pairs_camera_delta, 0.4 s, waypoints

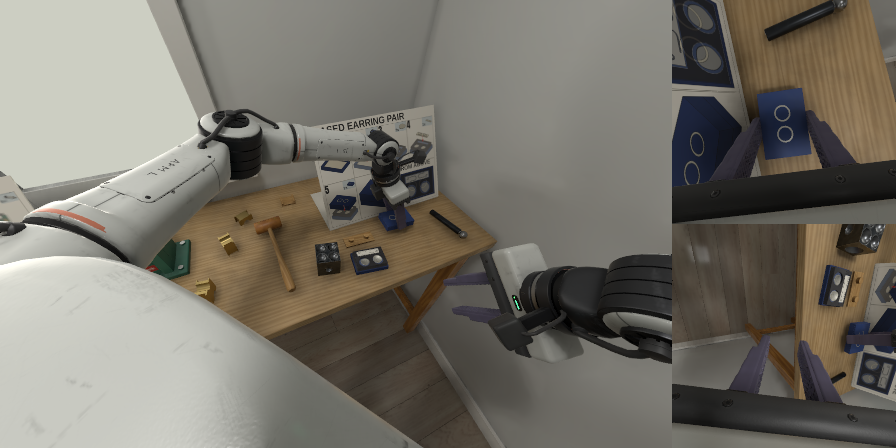R 226 134 418, -10 28 95, -20 -95 26, 40. L 185 -22 689, 33 56 76, 31 70 -65, 61. Base. Head 30 47. Camera 527, 0 -68 -73

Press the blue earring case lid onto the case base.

R: position x=-1 y=+0 z=+0 rotation rx=-0.1 ry=+0.9 rz=+0.1 | L: position x=-35 y=+6 z=-69 rotation rx=+0.1 ry=-0.4 rz=+0.3 grip=-6 | base forward=+0 left=+0 turn_left=+0.0 | head pan=-0.1 tilt=+0.0
